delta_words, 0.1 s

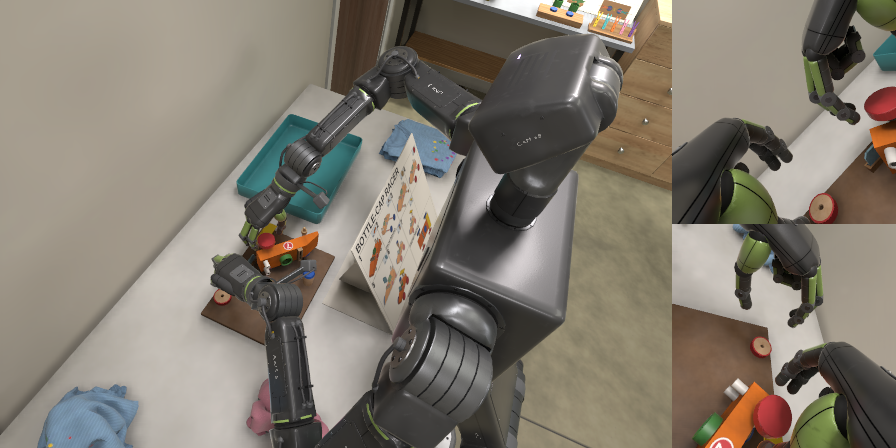R -78 831 605, 0 100 1, -81 1 -59, 55, tips 15 12 124, 24 82 126, 6 82 125, -10 41 64, -22 40 59. L -137 834 482, -25 94 24, 69 35 -64, 54, tips 15 -12 125, 24 -81 126, 6 -81 125, -10 -40 66, -22 -39 59. Base. Camera 963, 8 78 62, 99 -11 0

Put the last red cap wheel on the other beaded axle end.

R right 1 up 26 tipaway 0 close 1t500500500i500500500m500500500r500500501l500500500 L left 18 down 11 away 8 tipnear 6 ccw 2 tipright 6 open 1t500500500m500499500r500500500l500500500
